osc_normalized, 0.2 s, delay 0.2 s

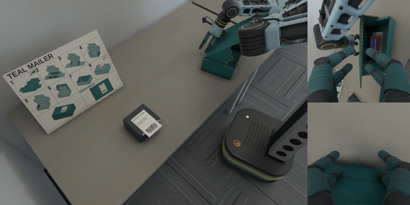R 537 -15 826, 29 22 -93, 12 -97 -20, 75, tips 19 -45 131, 19 46 131, -19 46 131, -19 -45 132. L 334 -21 1025, 67 -21 -71, -73 -3 -68, 26, tips 19 21 131, 19 -21 131, -19 -21 131, -19 21 131. Base. Camera 295 946 1619, 30 -50 -81, -86 -51 -1

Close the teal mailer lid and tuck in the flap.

[0.001, -0.001, -0.002, 0.000, 0.000, 0.000, -0.34, 0.000, 0.000, 0.000, 0.000, 0.000, 0.000, 0.000, 0.000, 0.000, 0.000, 0.000, 0.000, 0.058, -0.017, -0.071, 0.000, 0.000, 0.000, 0.52, 0.000, 0.000, 0.000, 0.000, 0.000, 0.000, 0.000, 0.000, 0.000, 0.000, 0.000, 0.000, 0.000, 0.000, 0.000]
